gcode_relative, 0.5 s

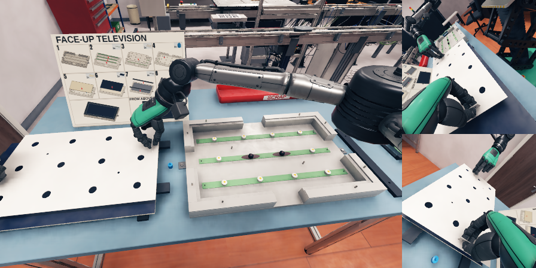R 471 87 73, -1 0 -100, -1 100 0, 0, tips 15 41 124, 24 53 125, 6 53 125, -10 43 56, -22 41 51. L 386 445 71, -1 -1 -100, -2 100 -1, 0, tips 15 -40 124, 24 -52 126, 6 -52 125, -10 -43 56, -22 -42 51. Base. Head -6 40. Camera 132 -8 445, 69 -8 -72, -10 -99 1

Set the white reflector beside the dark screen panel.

T1 G91 G1 X-0.2 Y10.4 Z-36.7
T2 G91 G1 X0.0 Y10.4 Z-36.5
